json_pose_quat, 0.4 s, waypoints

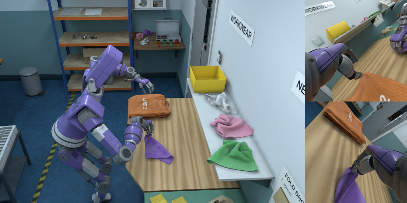R 435 43 846, 29 -1 -96, 39 91 11, 0, tips 16 39 125, 22 53 126, 4 51 126, -12 47 121. L 440 348 1002, 40 -31 -87, -68 53 -50, 41, tips 16 -19 125, 21 -74 126, 4 -75 125, -13 -75 121. Base. Camera 378 -1474 2141, 5 83 -56, 100 -5 1
{"right": {"position": [0.435, 0.043, 0.846], "rotation": [0.146, 0.206, 0.967, 0.025], "gripper": 0.000, "thumb": [0.016, 0.039, 0.125], "index": [0.022, 0.053, 0.126], "middle": [0.004, 0.051, 0.126], "ring": [-0.012, 0.047, 0.121]}, "left": {"position": [0.440, 0.348, 1.002], "rotation": [0.115, -0.424, 0.868, -0.232], "gripper": 0.041, "thumb": [0.016, -0.019, 0.125], "index": [0.021, -0.074, 0.126], "middle": [0.004, -0.075, 0.125], "ring": [-0.013, -0.075, 0.121]}, "base": [0.000, 0.000, 0.000]}

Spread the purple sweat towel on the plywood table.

{"right": {"position": [0.426, 0.067, 0.829], "rotation": [0.162, 0.213, 0.964, -0.010], "thumb": [0.021, 0.082, 0.100], "index": [0.018, 0.027, 0.112], "middle": [0.005, 0.038, 0.118], "ring": [-0.012, 0.047, 0.122]}, "left": {"position": [0.439, 0.352, 1.002], "thumb": [0.015, -0.019, 0.125], "ring": [-0.012, -0.075, 0.121]}}
